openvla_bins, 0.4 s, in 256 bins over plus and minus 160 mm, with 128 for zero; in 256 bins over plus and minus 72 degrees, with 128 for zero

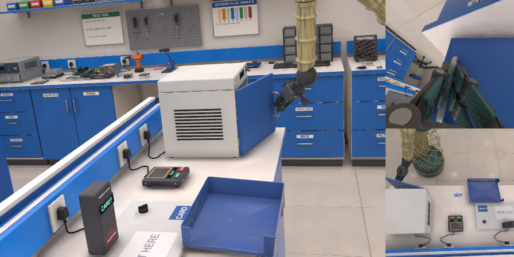R 394 -104 2138, -34 50 80, -83 25 -50, 10. Camera 690, -9 -95 -28

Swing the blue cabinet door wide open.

177 139 71 130 154 135 0
